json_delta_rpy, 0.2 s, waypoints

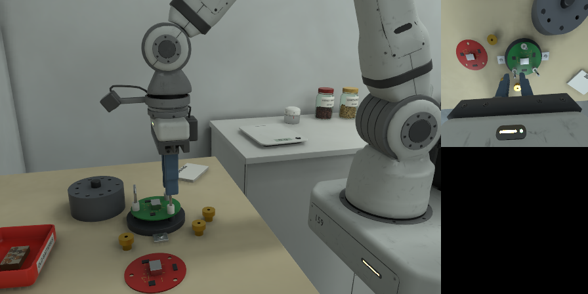R 464 -51 82, 1 0 -100, -2 -100 0, 21. Base. Camera 552 519 343, -28 -90 -32, -96 29 1

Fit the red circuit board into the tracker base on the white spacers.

{"arm": {"position": {"x": 17.5, "y": 57.4, "z": 30.0}, "rotation": {"roll": -0.1, "pitch": -0.1, "yaw": 0.0}, "grip": 0.31}, "base": {"forward": 0.5, "left": 0.0, "turn_left": 0.0}}
